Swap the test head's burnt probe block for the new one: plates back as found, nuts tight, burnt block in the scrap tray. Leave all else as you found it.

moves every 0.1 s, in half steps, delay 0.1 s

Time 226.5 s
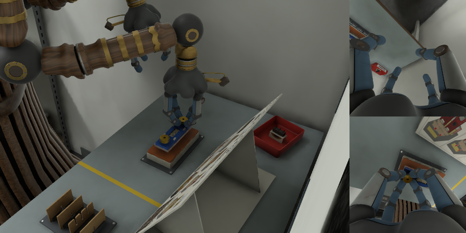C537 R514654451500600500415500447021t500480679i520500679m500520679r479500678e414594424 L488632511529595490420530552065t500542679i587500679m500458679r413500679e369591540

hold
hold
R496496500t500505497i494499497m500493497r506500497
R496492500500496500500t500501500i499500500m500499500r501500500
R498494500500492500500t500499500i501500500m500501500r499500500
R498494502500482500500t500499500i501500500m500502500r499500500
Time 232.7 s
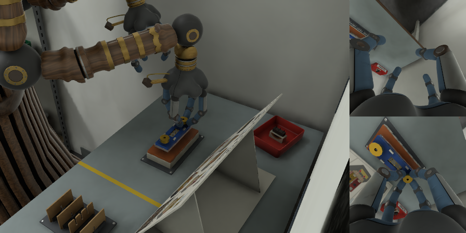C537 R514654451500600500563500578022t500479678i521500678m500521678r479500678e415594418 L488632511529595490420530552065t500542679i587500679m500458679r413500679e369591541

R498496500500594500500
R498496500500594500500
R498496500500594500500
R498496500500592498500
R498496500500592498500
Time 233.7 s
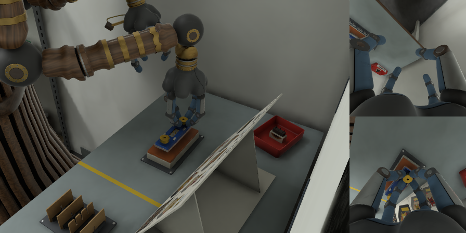C537 R514654451500600499569499428022t500479678i521499678m501521678r479500678e414594421 L488632511529595490420530552065t500542679i587500679m500458679r413500679e369591540

R498496500500594500500
R498496500500594500500
R498496500500594498500
R496496500500594498500
R498496500500594500500e502500498
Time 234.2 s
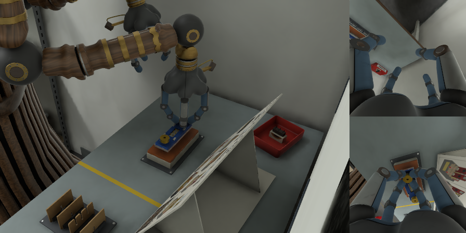C537 R514654451500600499486499401022t500479678i521499677m500520678r479500678e414594423 L488632511529595490420530552065t500542679i587500679m500458679r413500679e369591540

R498496500500594500500
R498496500500592500500
R498496500500582500500
R498496500500546500500t500507496i493500497m499491496
R498496500500514498500
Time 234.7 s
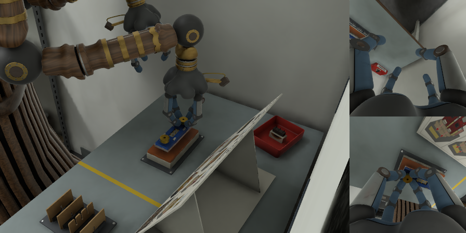C537 R514654451500600500416500446022t500479678i521499677m500520678r479499678e414594423 L488632511529595490420530552065t500542679i587500679m500458679r413500679e369591540

Rt500505497i496500498m499494497r507500496
Rt500504498i497500498r506500497
hold
hold
R498494500
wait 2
R498492500i497500499m500495498
R498488500500498500500t500502499i499500500m500498499r503500499
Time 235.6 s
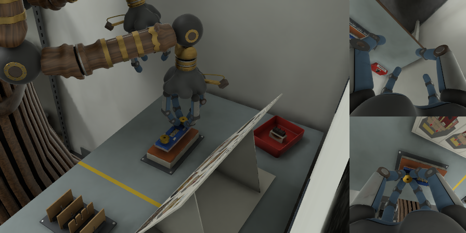C537 R514654451500600500413500451022t500479678i521499677m500521678r479499678e413594423 L488632511529595490420530552065t500542679i587500679m500458679r413500679e369591540

R498490500500494500500t500499500i501500500m500501500r499500500
R498494500500484500500
R498498500500452500500t500498500i502500500m500502500r498500500
R498500500498420500500t500497500i503500500m500502500r497500500
R498500500498406500500t500496500i504500500m500504500r496500500
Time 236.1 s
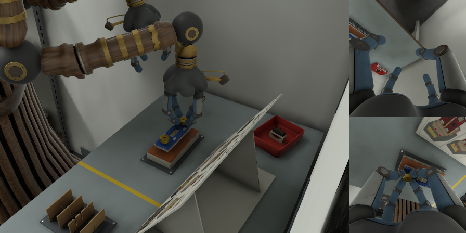C537 R514653451500600500423500436025t500477678i522499678m500522678r478500678e414594423 L488632511529595490420530552065t500542679i587500679m500458679r413500679e369591540

R498498500500404502500t500495500i505500500m500506500r494500500
R498498500500404502500i505500501m500506500
R498498500500402500500
R498500500500402500500t500498501i502501501m500502501
R498500500500404500500
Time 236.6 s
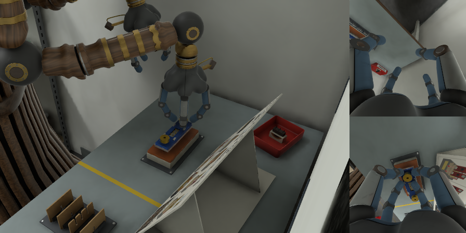C537 R514653451500600499504499400038t500471678i528499678m500529678r471500678e414594422 L488632511529595490420530552065t500542679i587500679m500458679r413500679e370591540

R498498500500404500500
R498498500500402502500
R498498500500404502500
R498498500500404500500
R498500500500404500500
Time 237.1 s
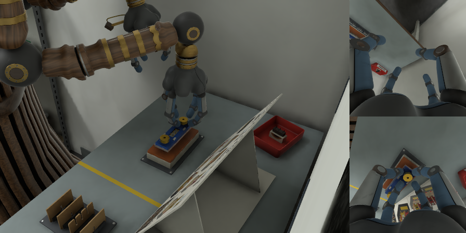C537 R514653451500600500582500443040t500470679i529500679m500529679r471500678e415594421 L488632511529595490420530552065t500542679i587500679m500458679r413500679e369591540

R498500500500404500500
R498498500500402500500
R498498500500402500500
R498498502500404500500
R498498502500404500500
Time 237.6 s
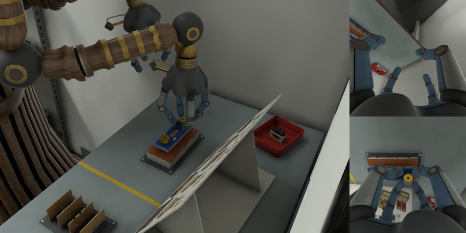C537 R514653451500600500591500540040t500470679i529500679m500529679r471500678e415594419 L488632511529595490420530552065t500542679i587500679m500458679r413500679e369591540

R498498500500404500500
R498498500498404500500
R498498500498404500500e507500488
R498500500500404500500
R498500500500402500500
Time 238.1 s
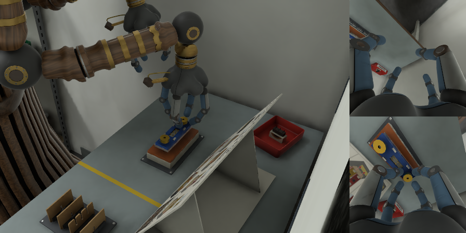C537 R514653451500600499523501597040t500470679i529500679m500529679r471500678e416594416 L488632511529595490420530552065t500542679i587500679m500458679r413500679e370591540

R498498500500404500500
R498498500500412500500
R498498500500424500500
R498502502500440500500
R498504500500456500500
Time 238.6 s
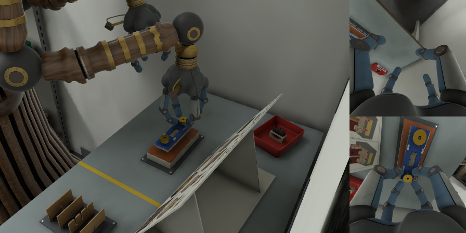C537 R514653451500600500450500586040t500470679i529500679m500529679r471500678e416594415 L488632511529595490420530552065t500542679i587500679m500458679r413500679e370591540

R498502500500476500500
R498500500
hold
hold
hold
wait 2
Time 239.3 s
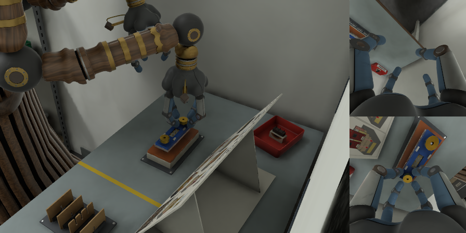C537 R514654451500600500433500574040t500470679i529500679m500529679r471500678e417594415 L488632511529595490420530552065t500542679i587500679m500458679r413500679e370591540

R498500502
hold
R498500500
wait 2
Rt500505500i496500500m500495500r504500500
Rt500511500i490500500m500489500r509500500
Rt500512500i488500500m500488500r511500500
Rt500503499i497500499m500496498r503500499
Rt500504497i494500496m500492495r507500496
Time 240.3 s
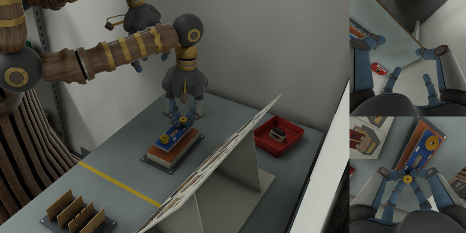C537 R514654451500600500433500574023t500479680i521500679m500522680r478500679e417594415 L488632511529595490420530552065t500542679i587500679m500458679r413500679e370591540

Rt500507495i491500494m500488493r510501494
R498498500500504500500t500508496i490500495m500488494r511501495
R498498500500520500500t500505498i495500498m500492496r507501497
R498496500500542498500t500504498r506500497
R498496500500568498500
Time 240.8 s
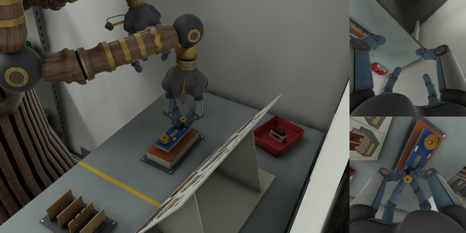C537 R514654451500600500438500578021t500480678i520500678m500521678r479500678e417594415 L488632511529595490420530552065t500542679i587500679m500458679r413500679e370591540

R498498500500586500500t500506497i493501497m499491496r508499496
R498498500500594500500i492501496m498489495r509499496
R498498500500594500500t500507496i491501495m498488494r510499495
R498498500500594500500
R498496500500594500500i492501496
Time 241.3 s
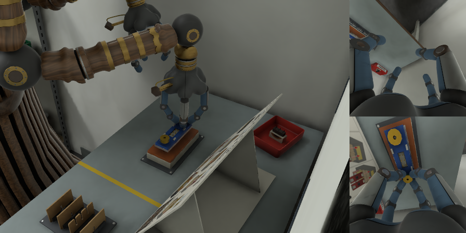C537 R514654451500600500520500598021t500480678i520500678m500521679r479500678e415594417 L488632511529595490420530552065t500542679i587500679m500458679r413500679e369591540

R500496500500594500500t500506497
R500498500500596500500
R498496500500596500500
R498496500500594500500
R498498498500594500500
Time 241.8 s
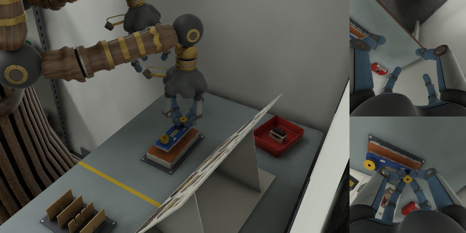C537 R514654451500600500585500553021t500480678i520500678m501521679r479500678e415594419 L488632511529595490420530552065t500542679i587500679m500458679r413500679e370591540

R498496500500594498500
R498496500500594498500m496489494r509497495
R498498500500596500500t500505498i494505497m494492496r506495497
R498498500500596500500m494491496r507495497
R498496500500594500500t500506497i492505496m494490495r508495496
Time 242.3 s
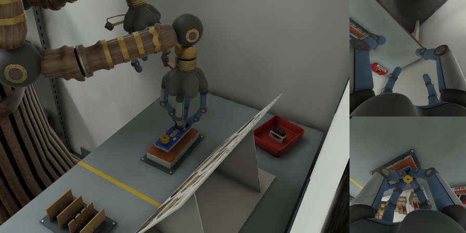C537 R514654451500600500594500466021t500480678i520498678m502521678r480501678e415594420 L488632511529595490420530552065t500542679i587500679m500458679r413500679e370591540

R498498500500594500500t500505497i495505497m495493496r506495497
R498498498500596500500i494506497m494492496
R498498500500596498500t500507496i492506496m494490495r508495496
R498498500500596498500t500508496i490505495m493488494r510497495
R498498500500580500500i491500496m499490495r509500496e502500498
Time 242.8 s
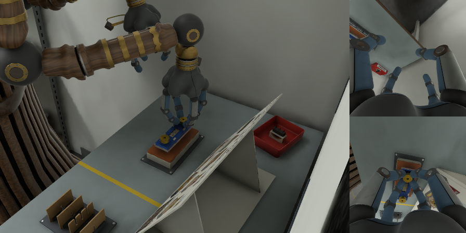C537 R514654451500600500523500403021t500479678i521502678m498520678r480497678e414594422 L488632511529595490420530552065t500542679i587500679m500458679r413500679e370591540

R498498500500544500500t500506497i493500497m499492496r507499497
Rt500507497i491502496m497491496r508497496
Rt500508496i490503495m496490495r509495495
Ri490504495m495490495
R498500500500516500500
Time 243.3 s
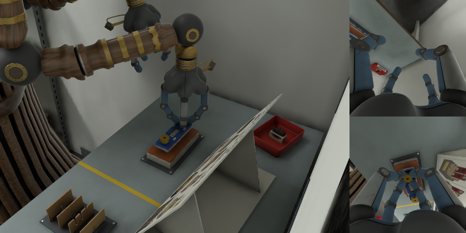C537 R514654451500600500496500400022t500479678i521499678m501520678r479500678e414594422 L488632511529595490420530552065t500542679i587500679m500458679r413500679e370591540

R498500500500552500500
R498498500500582500500
R498498500500594500500
R498500500500592500500t501508496i490506495m492490495r510492495
R498500500500560500500t501508496i491502496m496490495r509497495
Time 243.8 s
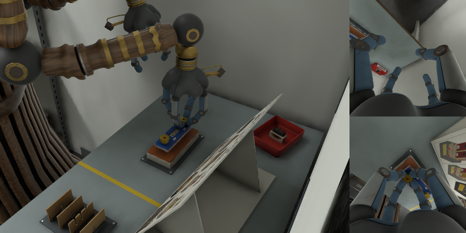C537 R514654451500600500446500416022t500479678i520501678m500520678r479498678e414594423 L488632511529595490420530552065t500542679i587500679m500458679r413500679e370591540

Rt501506497i493502497m498492496r507498497
Rt501507497i492503496m497490495r508497496
Rt501507496i491503495r509497495
Rt501506497i493502496m497492496r507497496
Rt500502499i497501499m499497499r503499499
Rt500499500i501500500m500501500r499500500
Rt500499500i501500500m500501500r499500500
Rt500498500i502500500m500502500r498500500
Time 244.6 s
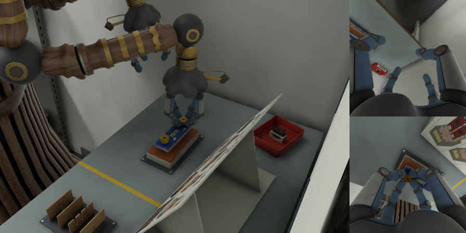C537 R514654451500600500426500432025t500477679i522499678m500522679r477499678e414594423 L488632511529595490420530552065t500542679i587500679m500458679r413500679e370591540

Rt500498500i502500500m500502500r498500500
R498498500t500495500i505501500m500506500r494500500
Rt500489500i511500500m500511500r489500500
Rt500485500i516500501m500516500r484501501
Rt500483500i518500501m500518500r482501501
Rr488501501
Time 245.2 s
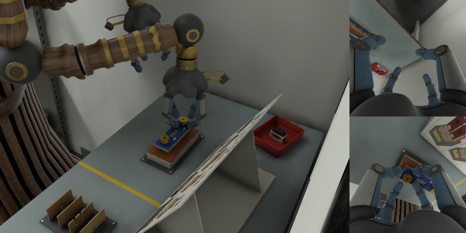C537 R514654451500600500426500432057t500461679i538500679m500537678r462500678e414594423 L488632511529595490420530552065t500542679i587500679m500458679r413500679e370591540

hold
Rm500506501
hold
R498496500m500501500
R498476500500500498500
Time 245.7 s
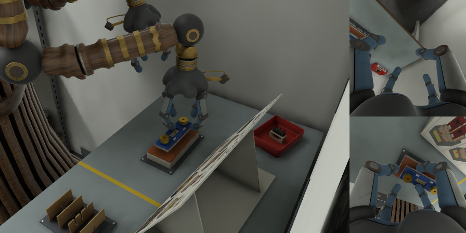C537 R514654451500600500426500432071t500455679i545500679m500546679r456500679e414594423 L488632511529595490420530552065t500542679i587500679m500458679r413500679e370591540

R496454502500496498500m500499500
R492442506502484494500
R487438511503472490500
R481440519503466488500
R475446525503464488500
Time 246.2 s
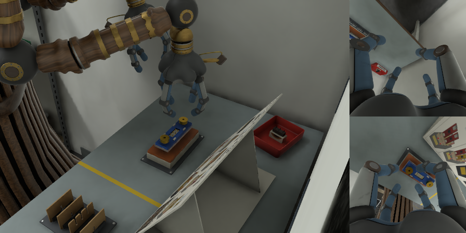C537 R512641452506600502437505422070t500455679i545500679m500545679r456500679e412594422 L488632511529595490420530552065t500542679i587500679m500458679r413500679e369591540

R468454530503462490500
R466458534501464488500
R466466534501470490500
R473472529500474492500
R483484517500484494500
